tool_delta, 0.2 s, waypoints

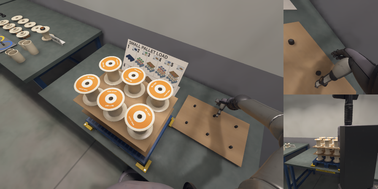R 458 694 370, -18 97 -16, 45 22 86, 81, tips 12 -13 102, 18 91 103, 3 92 104, -11 92 101. Base. Camera 755, 0 82 57, 100 0 0

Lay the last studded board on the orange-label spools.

R498505521500500500500t500500500i500499500m500500500r500500500 B500500500
